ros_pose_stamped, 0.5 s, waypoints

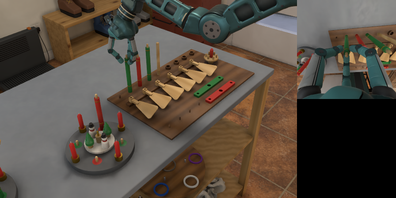R 580 289 151, 0 0 -100, -34 -94 0, 20, tips 0 -19 152, 16 9 152, -16 9 153. Base. Camera -298 685 690, 70 -38 -60, -51 -86 -5
pose: {position: {x: 0.5797, y: 0.2893, z: 0.1507}, orientation: {x: 0.985, y: -0.175, z: 0.002, w: 0.001}}
gripper: {position: 0.0201}
thumb: {thumb_x: 0.0000, thumb_y: -0.0185, thumb_z: 0.1520}
index: {index_x: 0.0160, index_y: 0.0092, index_z: 0.1525}
middle: {middle_x: -0.0157, middle_y: 0.0091, middle_z: 0.1526}
base: {forward: 0.0000, left: 0.0000, turn_left: 0.000}

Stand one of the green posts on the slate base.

pose: {position: {x: 0.5791, y: 0.2896, z: 0.1625}, orientation: {x: 0.985, y: -0.175, z: 0.002, w: 0.001}}
gripper: {position: 0.0000}
thumb: {thumb_x: 0.0000, thumb_y: -0.0061, thumb_z: 0.1480}
index: {index_x: 0.0014, index_y: 0.0013, index_z: 0.1455}
middle: {middle_x: -0.0004, middle_y: 0.0007, middle_z: 0.1457}
